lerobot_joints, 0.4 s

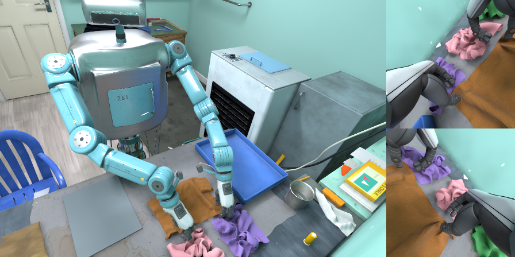R joints 67 2 -66 46 36 -56 33, 642 -30 36, -7 -2 -100, 97 22 -7, 29, tips 15 25 124, 21 69 126, 4 68 125. L joints 56 11 -41 56 29 -61 14, 648 143 35, -7 2 -100, -97 23 7, 28, tips 15 -25 124, 21 -69 125, 4 -68 125. Torso joints 321. Base. Camera 945 -253 814, -62 46 -64, 53 84 9
{"right_j1.pos": 66.8, "right_j2.pos": 1.6, "right_j3.pos": -65.7, "right_j4.pos": 46.3, "right_j5.pos": 35.5, "right_j6.pos": -55.8, "right_j7.pos": 33.2, "right_grip.pos": 30, "right_thumb_x.pos": 15.2, "right_thumb_y.pos": 24.7, "right_thumb_z.pos": 124.0, "right_index_x.pos": 20.7, "right_index_y.pos": 68.7, "right_index_z.pos": 125.6, "right_middle_x.pos": 4.1, "right_middle_y.pos": 68.3, "right_middle_z.pos": 125.2, "left_j1.pos": 56.3, "left_j2.pos": 11.4, "left_j3.pos": -41.1, "left_j4.pos": 56.5, "left_j5.pos": 29.2, "left_j6.pos": -61.3, "left_j7.pos": 13.8, "left_grip.pos": 30, "left_thumb_x.pos": 14.9, "left_thumb_y.pos": -25.1, "left_thumb_z.pos": 124.1, "left_index_x.pos": 21.1, "left_index_y.pos": -68.8, "left_index_z.pos": 125.4, "left_middle_x.pos": 3.8, "left_middle_y.pos": -68.3, "left_middle_z.pos": 125.3, "t1.pos": 321.4, "forward.pos": 0.0, "left.pos": 0.0, "turn_left.pos": 0.0}

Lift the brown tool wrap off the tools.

{"right_j1.pos": 63.6, "right_j2.pos": -2.7, "right_j3.pos": -54.0, "right_j4.pos": 40.6, "right_j5.pos": 28.7, "right_j6.pos": -56.3, "right_j7.pos": 26.0, "right_grip.pos": 29, "right_thumb_x.pos": 15.2, "right_thumb_y.pos": 24.7, "right_thumb_z.pos": 124.0, "right_index_x.pos": 20.6, "right_index_y.pos": 68.6, "right_index_z.pos": 125.6, "right_middle_x.pos": 4.1, "right_middle_y.pos": 68.5, "right_middle_z.pos": 125.2, "left_j1.pos": 55.2, "left_j2.pos": 8.6, "left_j3.pos": -36.2, "left_j4.pos": 53.0, "left_j5.pos": 26.4, "left_j6.pos": -61.0, "left_j7.pos": 10.2, "left_grip.pos": 29, "left_thumb_x.pos": 15.0, "left_thumb_y.pos": -25.2, "left_thumb_z.pos": 124.0, "left_index_x.pos": 21.1, "left_index_y.pos": -69.4, "left_index_z.pos": 125.1, "left_middle_x.pos": 3.8, "left_middle_y.pos": -68.5, "left_middle_z.pos": 125.2, "t1.pos": 361.3, "forward.pos": -0.2, "left.pos": 0.0, "turn_left.pos": 0.0}
